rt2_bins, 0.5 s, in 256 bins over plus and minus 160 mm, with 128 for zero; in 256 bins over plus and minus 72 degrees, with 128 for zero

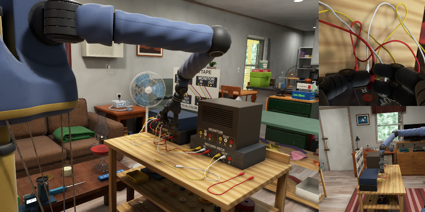R 817 -136 931, 7 42 -91, 17 89 42, 3, tips 0 -14 159, 15 11 160, -15 11 161. Base. Camera -413 -1041 1319, 77 61 -18, 62 -78 3

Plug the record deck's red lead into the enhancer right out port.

0 130 128 125 128 129 129 255 128 128 128 128 128 128 128 128 128 128 128 128
